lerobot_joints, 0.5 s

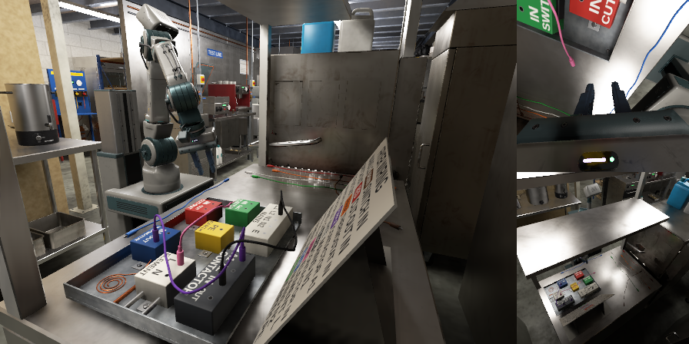R joints 13 4 -23 120 21 63 18, 388 -153 128, 9 28 -95, -89 -40 -21, 27. Torso joints 438. Base. Camera 865 -839 356, -39 88 -28, 91 41 1
{"j1.pos": 13.5, "j2.pos": 4.4, "j3.pos": -22.7, "j4.pos": 119.8, "j5.pos": 20.6, "j6.pos": 63.2, "j7.pos": 17.5, "grip.pos": 25, "t1.pos": 438.3, "forward.pos": 0.0, "left.pos": 0.0, "turn_left.pos": 0.0}

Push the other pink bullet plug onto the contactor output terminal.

{"j1.pos": 8.6, "j2.pos": 12.8, "j3.pos": -18.8, "j4.pos": 108.4, "j5.pos": 23.5, "j6.pos": 70.9, "j7.pos": 37.3, "grip.pos": 25, "t1.pos": 438.2, "forward.pos": 0.0, "left.pos": 0.0, "turn_left.pos": 0.0}
